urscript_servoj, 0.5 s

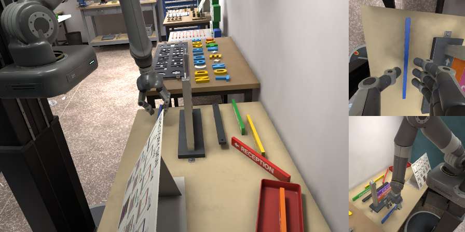R joints -61 49 -5 128 30 -2 21, 302 316 77, 11 2 -99, 99 13 11, 28, tips 0 -27 176, 30 25 178, 0 24 178, -30 25 178. Torso joints 893. Base. Camera 607 -716 623, -19 86 -48, 98 17 -9
servoj([-1.0669, 0.8562, -0.0932, 2.2383, 0.5200, -0.0299, 0.3747])
rq_move(208)
set_thumb([0.000, -0.027, 0.176])
set_index([0.030, 0.025, 0.178])
set_middle([0.000, 0.024, 0.178])
set_ring([-0.030, 0.025, 0.178])
set_torso([0.893])
set_base([0.000, 0.000, 0.0000])

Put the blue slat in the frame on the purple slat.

servoj([-1.0120, 0.9829, -0.0375, 2.1781, 0.5290, -0.1211, 0.3958])
rq_move(224)
set_thumb([0.000, -0.020, 0.175])
set_index([0.030, 0.019, 0.178])
set_middle([0.000, 0.019, 0.178])
set_ring([-0.030, 0.019, 0.178])
